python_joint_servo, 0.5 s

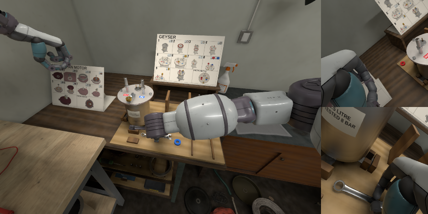R joints 117 19 -110 115 42 -82 109, 631 105 22, 1 0 -100, 100 -3 1, 0, tips 24 42 134, 28 68 135, 9 56 79. L joints 148 87 -97 109 91 -74 12, 633 514 371, 0 0 -100, -98 19 0, 0, tips 24 -48 133, 28 -65 135, 9 -54 85. Torso joints 413. Base. Head 11 40. Camera 228 16 575, 76 14 -64, 19 -98 0
right.servo_j([2.036, 0.326, -1.913, 2.007, 0.731, -1.435, 1.894])
right.gripper.move(0.000)
right.move_thumb(0.024, 0.042, 0.134)
right.move_index(0.028, 0.068, 0.135)
right.move_middle(0.009, 0.056, 0.079)
left.servo_j([2.576, 1.526, -1.690, 1.909, 1.586, -1.285, 0.211])
left.gripper.move(0.000)
left.move_thumb(0.024, -0.048, 0.133)
left.move_index(0.028, -0.065, 0.135)
left.move_middle(0.009, -0.054, 0.085)
torso.move(0.413)
base.move(0.000, 0.000, 0.000)
head.move(0.189, 0.694)

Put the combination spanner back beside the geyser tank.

right.servo_j([2.034, 0.325, -1.915, 2.005, 0.729, -1.435, 1.894])
right.gripper.move(0.008)
right.move_thumb(0.024, 0.035, 0.134)
right.move_index(0.027, 0.075, 0.134)
right.move_middle(0.009, 0.056, 0.080)
left.move_thumb(0.024, -0.050, 0.132)
left.move_index(0.028, -0.064, 0.134)
left.move_middle(0.009, -0.054, 0.084)
